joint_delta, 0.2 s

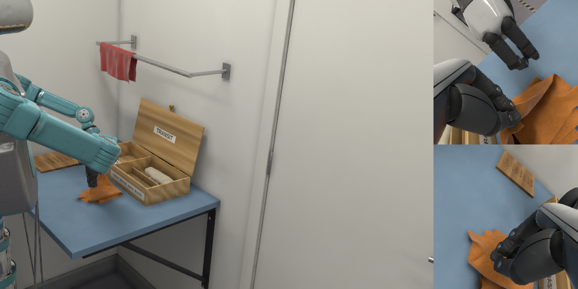R joints 60 -2 -94 68 75 -41 -24, 367 154 885, 0 0 -100, -2 100 0, 0, tips 13 43 122, 23 51 126, 3 51 126. L joints 41 56 -64 93 92 -46 -54, 412 245 891, 1 0 -100, -31 95 0, 0, tips 12 -44 124, 21 -43 122, 5 -53 125. Torso joints 424. Base. Camera -52 -1382 1675, 49 80 -36, 87 -49 9

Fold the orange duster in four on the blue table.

R500503500505495501512500t500501500i499499500m501501500 L502502500506497499509500t509464479i498516490m500514493 B500500500
